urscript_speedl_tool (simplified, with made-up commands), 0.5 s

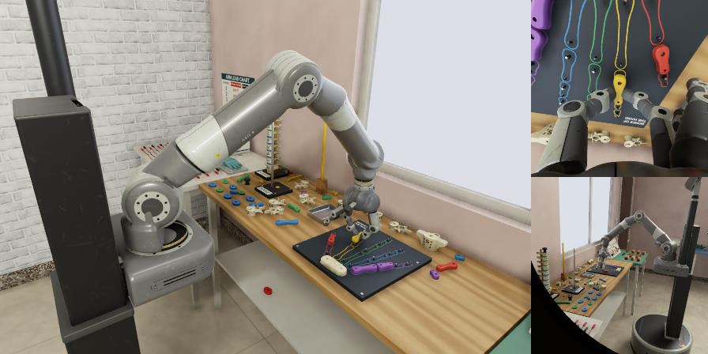R 314 590 983, 5 99 9, -71 -2 70, 8, tips 0 -18 176, 30 113 166, 0 14 178, -30 113 166. Base. Camera 644, 0 37 93, 100 0 0

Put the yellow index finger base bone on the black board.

speedl(in_tool([0.004, 0.002, 0.014, -0.01, -0.02, 0.00]), a=5)
rq_move(255)
set_thumb([0.000, 0.000, 0.000])
set_index([0.000, 0.000, 0.000])
set_middle([0.000, 0.000, 0.000])
set_ring([0.000, 0.000, 0.000])
set_base([0.000, 0.000, 0.000])
